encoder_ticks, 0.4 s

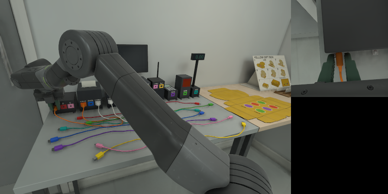R joints -43 63 38 -17 63 47, 705 447 847, 39 2 -92, 3 -100 -1, 18. Torso joints 330. Base. Camera -60 242 1195, 87 -31 -39, -32 -95 3
1554,2762,2479,1857,2760,2587,18,330,0,0,2048

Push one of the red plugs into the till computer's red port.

1541,2697,2543,1834,2785,2673,18,330,0,0,2048
